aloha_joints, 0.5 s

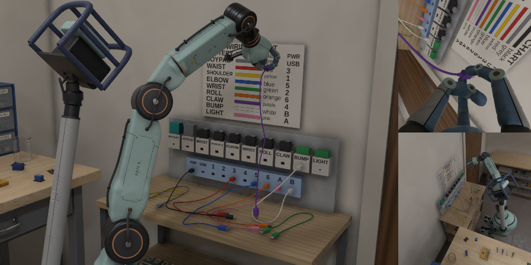R joints 42 -2 48 39 78 -29, 507 -163 520, 80 0 -60, 60 -1 80, 20, tips 0 28 100, 13 2 141, -13 2 142. Torso joints 48. Base. Camera -942 -800 652, 83 51 -22, 53 -85 1
[0.742, -0.043, 0.833, 0.682, 1.367, -0.502, 0.14, 0.000, 0.028, 0.100, 0.013, 0.002, 0.141, -0.013, 0.002, 0.142, 0.048, 0.000, 0.000, 0.000]

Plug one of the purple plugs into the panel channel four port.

[0.669, -0.077, 0.910, 0.584, 1.394, -0.480, 0.04, 0.000, 0.028, 0.100, -0.004, 0.000, 0.132, 0.004, 0.001, 0.132, 0.048, 0.000, 0.000, 0.000]
